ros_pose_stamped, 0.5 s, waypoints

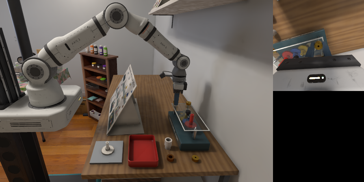R 708 80 926, -1 1 -100, 21 98 0, 26. Base. Camera 459 -706 1324, 4 92 -39, 100 -4 1
pose: {position: {x: 0.7082, y: 0.0801, z: 0.9256}, orientation: {x: -0.106, y: -0.994, z: -0.003, w: 0.004}}
gripper: {position: 0.0263}
base: {forward: 0.0000, left: 0.0000, turn_left: 0.000}

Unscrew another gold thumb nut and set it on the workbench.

pose: {position: {x: 0.7029, y: 0.0845, z: 0.9429}, orientation: {x: -0.204, y: -0.979, z: -0.003, w: 0.004}}
gripper: {position: 0.0000}
